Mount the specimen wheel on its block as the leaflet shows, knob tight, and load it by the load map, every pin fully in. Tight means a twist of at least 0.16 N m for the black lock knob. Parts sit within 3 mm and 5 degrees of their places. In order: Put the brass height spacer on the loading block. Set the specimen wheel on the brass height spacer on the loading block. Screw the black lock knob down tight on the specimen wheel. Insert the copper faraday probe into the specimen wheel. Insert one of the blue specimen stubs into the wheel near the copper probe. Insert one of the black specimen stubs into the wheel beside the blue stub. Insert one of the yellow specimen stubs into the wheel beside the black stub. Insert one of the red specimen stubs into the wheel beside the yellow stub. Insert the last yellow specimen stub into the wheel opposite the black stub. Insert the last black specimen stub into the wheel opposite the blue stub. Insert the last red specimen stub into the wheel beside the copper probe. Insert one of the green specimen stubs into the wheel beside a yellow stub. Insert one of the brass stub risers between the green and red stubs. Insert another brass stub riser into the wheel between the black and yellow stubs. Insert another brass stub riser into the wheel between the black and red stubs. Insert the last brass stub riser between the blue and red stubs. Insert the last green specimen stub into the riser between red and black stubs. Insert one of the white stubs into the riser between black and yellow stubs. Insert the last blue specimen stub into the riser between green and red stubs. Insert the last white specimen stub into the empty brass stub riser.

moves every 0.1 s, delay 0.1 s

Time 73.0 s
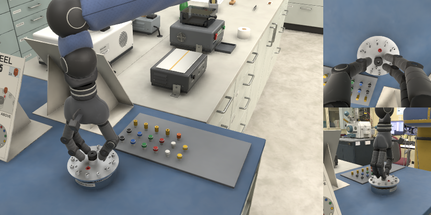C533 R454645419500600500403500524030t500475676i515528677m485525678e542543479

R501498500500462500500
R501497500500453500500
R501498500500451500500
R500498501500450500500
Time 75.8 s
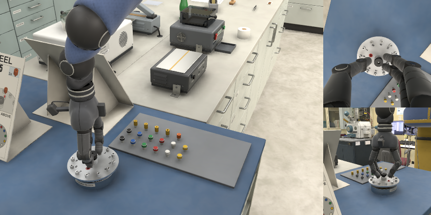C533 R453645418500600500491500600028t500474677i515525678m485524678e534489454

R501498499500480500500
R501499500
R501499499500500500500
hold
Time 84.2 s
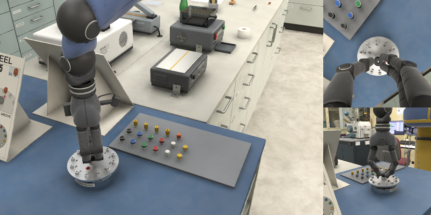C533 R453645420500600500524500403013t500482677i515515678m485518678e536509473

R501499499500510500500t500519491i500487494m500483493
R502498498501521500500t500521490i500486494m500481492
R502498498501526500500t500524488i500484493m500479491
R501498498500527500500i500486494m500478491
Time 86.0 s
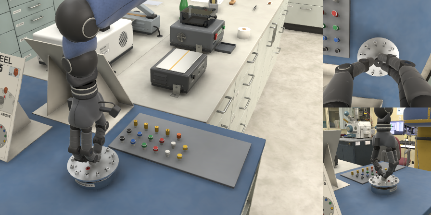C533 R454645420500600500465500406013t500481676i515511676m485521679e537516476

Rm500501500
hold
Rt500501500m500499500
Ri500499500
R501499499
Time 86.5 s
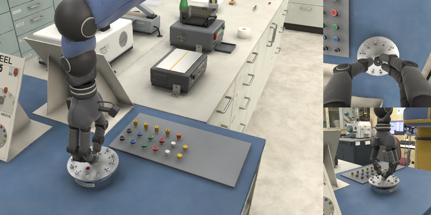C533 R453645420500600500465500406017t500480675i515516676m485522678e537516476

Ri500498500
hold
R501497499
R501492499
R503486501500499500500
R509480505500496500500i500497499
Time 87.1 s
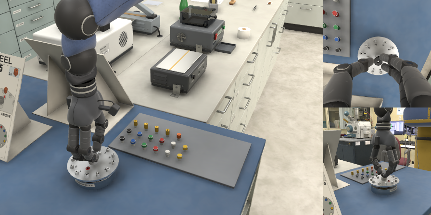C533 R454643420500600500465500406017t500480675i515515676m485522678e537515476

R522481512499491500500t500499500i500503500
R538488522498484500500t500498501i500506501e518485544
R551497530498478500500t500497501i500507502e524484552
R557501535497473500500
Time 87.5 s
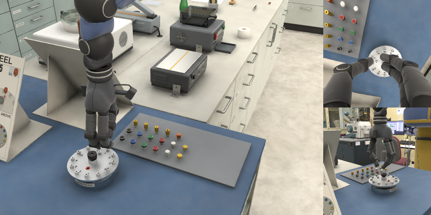C533 R465637427499600498482498402019t500479676i515518676m485522678e542508489

R559505536497471499500i500503501
R560508535497471498500
R559510534497471498500e533493546
R559511535497471498500e533493542
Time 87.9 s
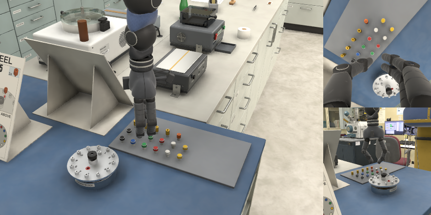C533 R489640442500600495523495403022t500477676i515521678m485522678e555503511

R554512532497475498500e529496534
R546514527498480498500
R533515518499487498500
R517514509
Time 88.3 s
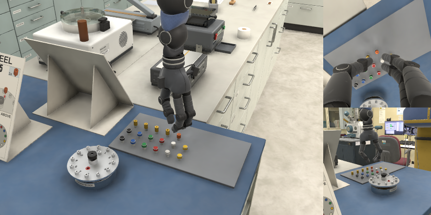C533 R510646455504600492554491416022t500477676i515521678m485522678e568500527

R505511502500498499500
R501506499
R501501499500500500500
hold
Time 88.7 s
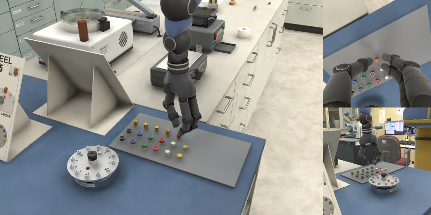C533 R513650457505600492556490418022t500477676i515521678m485522678e570503529

hold
hold
hold
hold
hold
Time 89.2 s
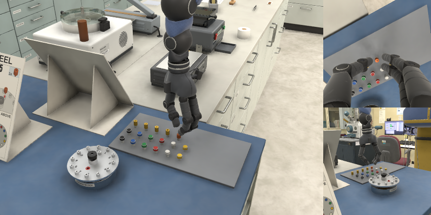C533 R513650457505600492556490418022t500477676i515521678m485522678e570503529

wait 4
Rt500501500i500499500m500499500
Rt500509497i500493498m500493498
Rt500502500i500499500m500498500
Rt500510497i500492498m500492498
Rt500498502i500501501m500500501
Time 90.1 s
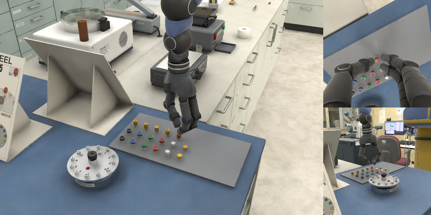C533 R513650457505600492556490418014t500482675i515518677m485519677e570503529

Rt500505499i500496499m500495499
R501500499t500495502i500503501m500502501
R503503499i500502501
R503506499
R502508499
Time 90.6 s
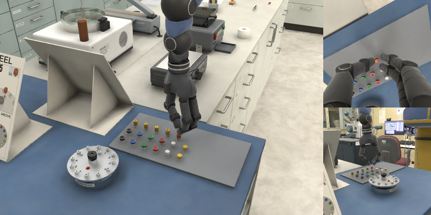C533 R513651457505600492556490418013t500482676i515517677m485517677e570504529

R501509499
R502508498
R502505498
R501502499
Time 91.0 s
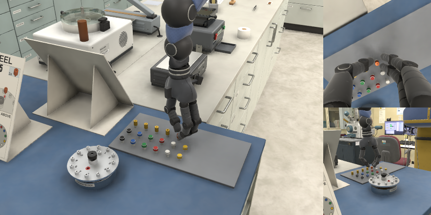C533 R514655457505600492556490418015t500480676i515518678m485518678e569507529

R500501499
hold
hold
R501498499
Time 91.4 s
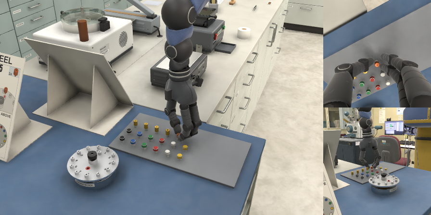C533 R514656457505600492556490418015t500480676i515518678m485518678e569507529

hold
Rt500505500i500496500m500496500
hold
Rt500505500i500495500m500496500
Rt500505500i500495500m500496500
Rt500505500i500495500m500501500
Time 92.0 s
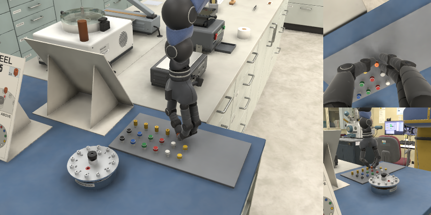C533 R514656457505600492556490418006t500486677i515513678m485515678e569507529

Rt500499500i500495500
Rt500501500i500498500m500499500
Rt500503498i500499499m500495498
Rt500505498m500495499
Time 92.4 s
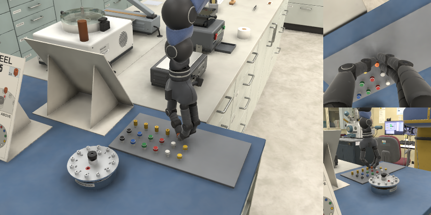C533 R514656457505600492556490418003t500487677i515509678m485516678e569507529

hold
Rt500503499
hold
hold
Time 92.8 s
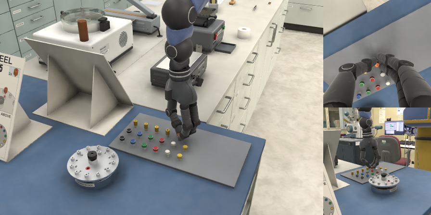C533 R514656457505600492556490418002t500488676i515509677m485515679e569507529

R500495499
R500490499
R501485499
R499481498e501488500
R490478493500495500500e493484491
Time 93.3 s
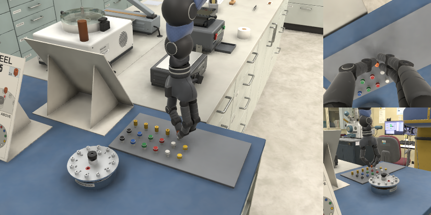C533 R514652457505600492556490418002t500488676i515509677m485515679e570504530

R478476487500489500500
R466480482501484499500
R458484479501480499500
R455486477500478500500
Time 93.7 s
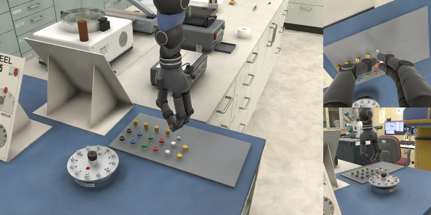C533 R505644453506600493567490426002t500488676i515509677m485515679e564498522

R455486477500478501500
R457487478500478501500e471491454
R456487478500477501500e472492452
R455488477501477501500e474504454
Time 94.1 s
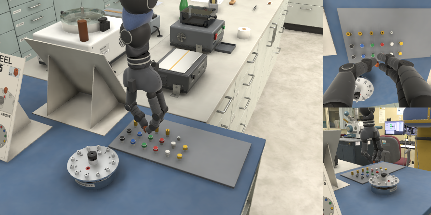C533 R486639444509599495587490452002t500488676i515509677m485515679e552494504

R454491476501477501500e475511453
R455496477500478501500e476513451
R457499478500480501500e478519452
R466507482501484501500e482523458
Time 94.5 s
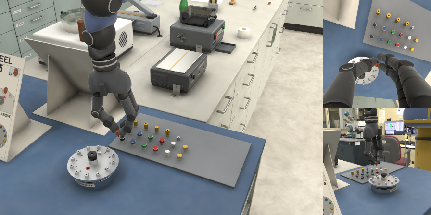C533 R467636435510599498598490483002t500488676i515509677m485515679e541495485

R477514487501489501500m500495498
R488514493
R498511497500498501500
R502506500
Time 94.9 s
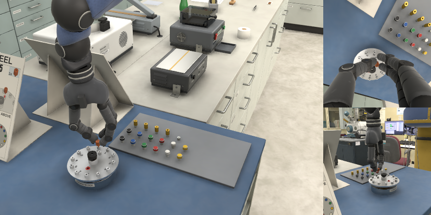C533 R455640429510599500599490500001t500488676i515509677m485515678e536502471

hold
R501499499
hold
hold
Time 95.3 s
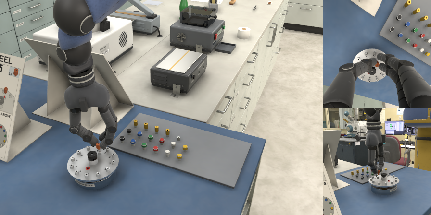C533 R456642429510600500600490501001t500488676i515509677m485515678e536504471

hold
R501499499
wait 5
R501500500
R502501500
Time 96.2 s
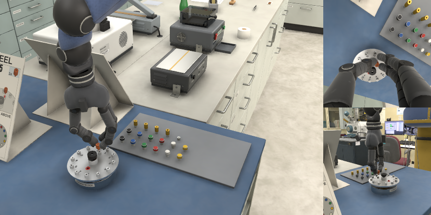C533 R455642429510600500600490501001t500488676i515509677m485515678e536504471

R502502500
R501503499
R501503499
R501504499
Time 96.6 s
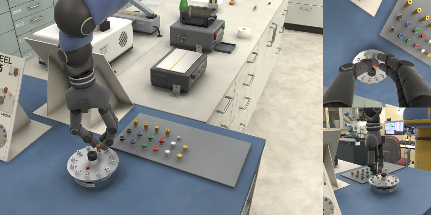C533 R456644430510600500600490501001t500488676i515509677m485515678e536505471

R501504499
R501504499
R500502499
R500501499e498512499
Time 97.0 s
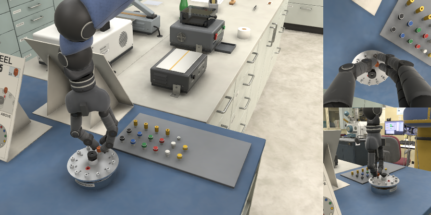C533 R456646430510600500600490501001t500488676i515509677m485515678e536506471

R500500499
hold
hold
hold
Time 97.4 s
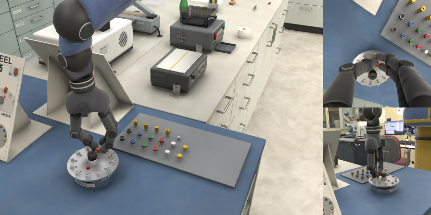C533 R455646430510600500600490501001t500488676i515509677m485515678e536508471

Rt500502500m500496499
Rt500501500m500499500
Rt500499500i500501500m500501500
Rt500498500i500503500m500502500
Rt500496500i500504500m500503500
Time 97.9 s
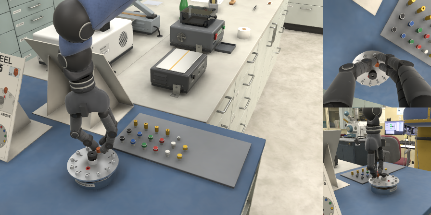C533 R455646430510600500600490501002t500487677i515509677m485515679e536508471

Rt500495500i500505500m500504500
Rt500495500i500506501
Ri500505501m500500499
Ri500504501
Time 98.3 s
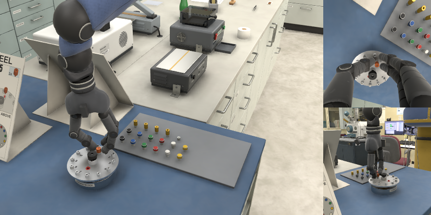C533 R455647430510600500600490501012t500482677i515514677m485519679e536508471

Rm500499500
R501498499500501500500
R501494499500503500500
R502489500500506500500
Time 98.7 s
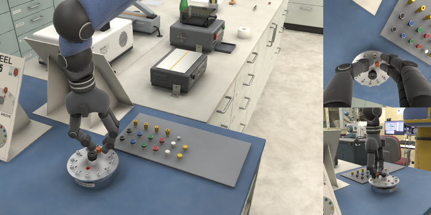C533 R455646430510600499600490499015t500481677i515518678m485518678e536508472

R504483502500514500500
R508480506500522500500
R513483511500528500500
R517488516500532500500
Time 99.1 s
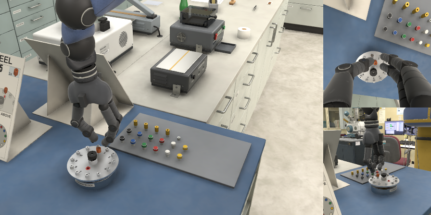C533 R458640432509600497597491476015t500481677i515518678m485518678e538506478

R519494517500533499500
R520498517500533499500
R520502516500533499500e516513533
R520504517500534500500
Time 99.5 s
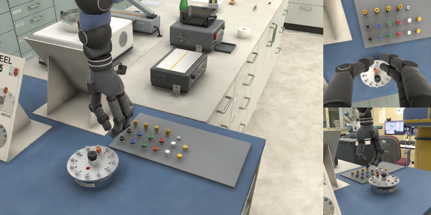C533 R465638439507600493574491434015t500481677i515518678m485518678e545509495

R519507516500533500500
R518512516500533500500
R516519513500530499500
R513522510500524499500
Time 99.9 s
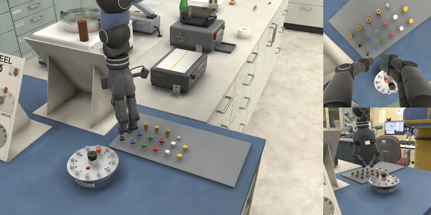C533 R473643447503600491535491407015t500481677i515518678m485518678e553516509

R508519505500514500500
R504512501
R501505499
R501501499500500500500
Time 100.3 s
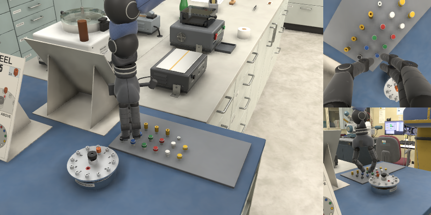C533 R475650449502600491518490402015t500481677i515518678m485518678e557523514

hold
hold
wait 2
R500499498
hold
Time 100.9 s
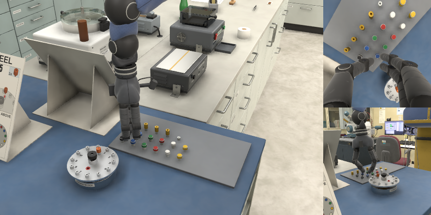C533 R475650449502600490518490402015t500481677i515518678m485518678e557524514

hold
hold
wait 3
R501502499e498501497
R502505498
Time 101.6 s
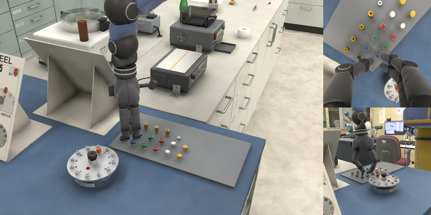C533 R475650449502600490518490402015t500481677i515518678m485518678e557524514

R502509498
R502511499
R501510499
R500508499
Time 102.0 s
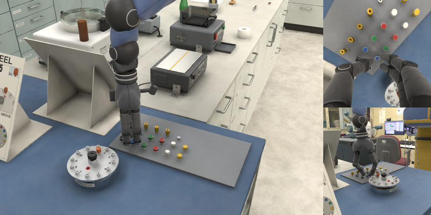C533 R476655449502600490518490402015t500481677i515518678m485518678e557526513

R500505499
hold
R501499498
hold
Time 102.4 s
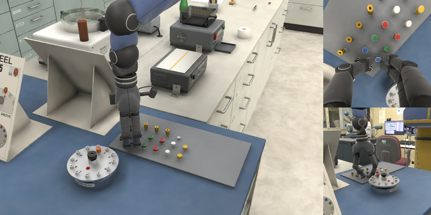C533 R475657449502600490518490402015t500481677i515518678m485518678e556527512

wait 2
Rt500505500i500495500m500495500
hold
Rt500505500i500495500m500494500
Rt500500499i500500499m500494500
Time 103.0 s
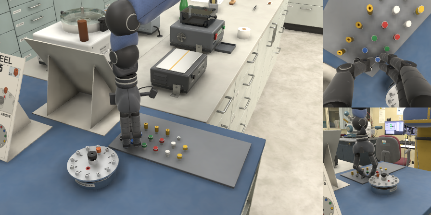C533 R475657449502600490518490402009t500484677i515515678m485515678e556527513

Rt500499500m500494500
Rt500501500i500498500m500498500
Rt500505499i500496500m500499499
Ri500496499
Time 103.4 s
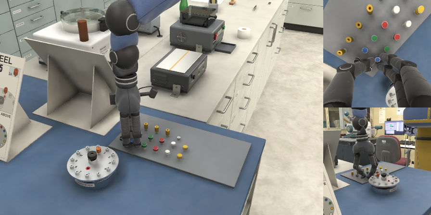C533 R475657449502600490518490402007t500483677i515516678m485509678e556527513

Rt500505498i500495498m500499499
hold
hold
hold
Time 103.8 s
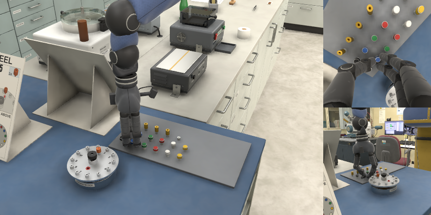C533 R475657449502600490518490402004t500485676i515515679m485509677e556527513

R501495499
R501490499
R501485499
R499481499500501500500
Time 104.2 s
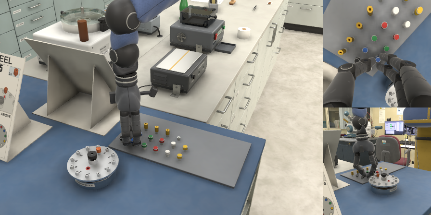C533 R475656449502600490518490402004t500486676i515515679m485509677e557527513

R494473496500508500500
R488467492500515500500e495488495
R480468488500521500500
R473473485500525500500
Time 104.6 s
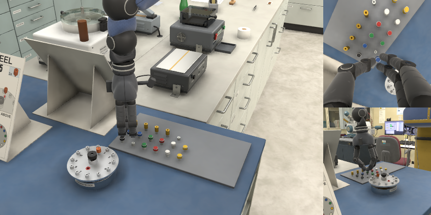C533 R473646447500600490507490401004t500486676i515515679m485509677e557522513

R469482483500527499500
R466489481501527500500
R464495480501527500500
R465499480501526500500
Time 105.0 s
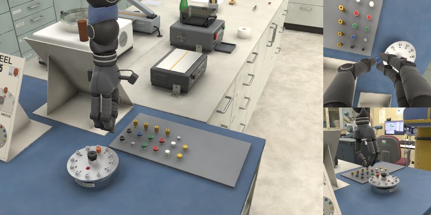C533 R460637441497600491469490405004t500486676i515515679m485509677e551522504

R471507483500522501500
R479513487500516501500
R489514493501509501500e493511481
R497511496e497507490
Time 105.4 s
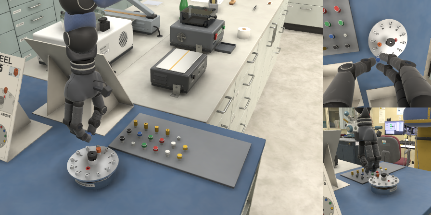C533 R446641434495600492439491421004t500486676i515515679m485509677e543528490

R501505500e498504496
R502502500
hold
hold
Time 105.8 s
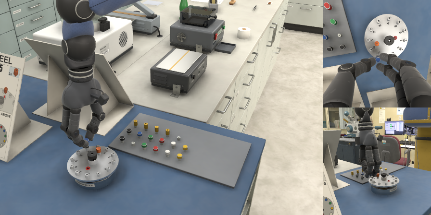C533 R446643434494600493439491422004t500486676i515515679m485509677e543528490

hold
hold
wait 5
R501499497
R501500496
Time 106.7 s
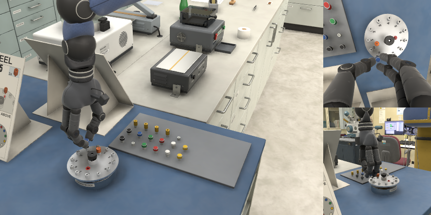C533 R446644434494600493439491421004t500486676i515515679m485509677e543529490

R501501497
R501501498
R501502499
R501503499
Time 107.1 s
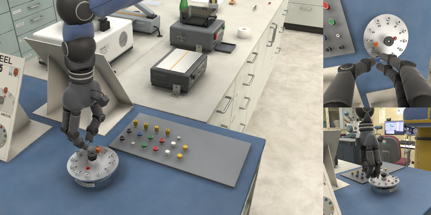C533 R446645433494600493439491421004t500486676i515515679m485509677e543529489

R501504499
R501504498t500503499i500494498
R501503498
R501501499
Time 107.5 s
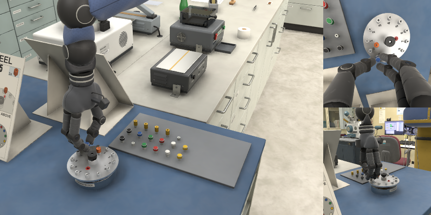C533 R446647433494600493439491421004t500486676i515515679m485509677e543530489

R501500499
hold
hold
Rt500502500i500496499
